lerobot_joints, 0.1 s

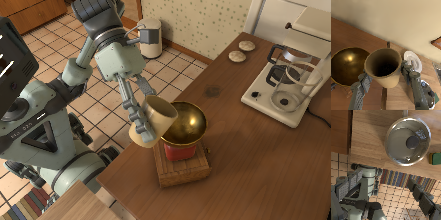R joints 163 25 -137 71 -32 110 -152, 467 -215 1115, 0 0 -100, 0 -100 0, 116. L joints -21 144 61 82 -60 67 -108, 606 151 1197, 75 -24 -62, 23 -78 58, 63. Torso joints 164. Camera 765 -1 1537, -39 46 -80, 78 63 -2
{"right_j1.pos": 163.1, "right_j2.pos": 25.3, "right_j3.pos": -137.1, "right_j4.pos": 70.8, "right_j5.pos": -32.0, "right_j6.pos": 110.3, "right_j7.pos": -152.0, "right_grip.pos": 100, "left_j1.pos": -20.8, "left_j2.pos": 144.1, "left_j3.pos": 61.1, "left_j4.pos": 81.6, "left_j5.pos": -60.1, "left_j6.pos": 66.9, "left_j7.pos": -108.1, "left_grip.pos": 54, "t1.pos": 163.6}

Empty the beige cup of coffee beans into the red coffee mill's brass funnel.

{"right_j1.pos": 163.1, "right_j2.pos": 25.3, "right_j3.pos": -137.1, "right_j4.pos": 70.8, "right_j5.pos": -32.0, "right_j6.pos": 110.3, "right_j7.pos": -152.0, "right_grip.pos": 100, "left_j1.pos": -21.1, "left_j2.pos": 143.3, "left_j3.pos": 61.5, "left_j4.pos": 81.4, "left_j5.pos": -58.9, "left_j6.pos": 66.3, "left_j7.pos": -107.2, "left_grip.pos": 42, "t1.pos": 163.7}
